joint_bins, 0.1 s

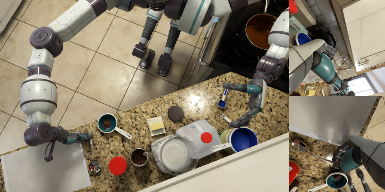R joints 125 28 -78 62 -71 99 -79, 865 -58 41, -43 77 -47, 18 -44 -88, 0, tips 22 50 153, 35 66 154, 10 67 154. L joints 83 135 -52 135 84 23 130, 530 447 338, 57 -80 16, -82 -56 11, 119, tips 21 14 152, 30 -130 154, 6 -130 154. Torso joints 283. Camera 786 212 1101, -20 -9 -98, -40 92 0

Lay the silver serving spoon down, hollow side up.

128 128 128 129 127 127 127 0 129 129 128 128 129 129 128 128 128 128 128 128 128 128 128 128 255 128 128 128 128 128 128 128 128 128 128
